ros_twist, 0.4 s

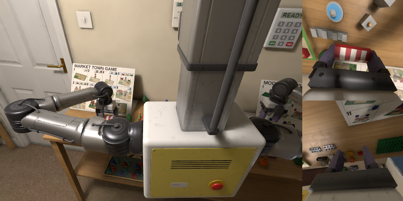R 273 -468 148, 0 0 -100, -19 -98 0, 51. L 361 356 81, 0 0 -100, 19 98 0, 83. Base. Camera -351 141 676, 83 -3 -56, -2 -100 1

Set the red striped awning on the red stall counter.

right_twist: {linear: {x: 0.000, y: 0.000, z: 0.000}, angular: {x: 0.00, y: 0.00, z: 0.00}}
right_gripper: {position: 0.051}
left_twist: {linear: {x: 0.038, y: -0.255, z: 0.093}, angular: {x: 0.00, y: 0.00, z: 0.00}}
left_gripper: {position: 0.075}
cmd_vel: {linear: {x: 0.000, y: 0.000}, angular: {z: 0.000}}
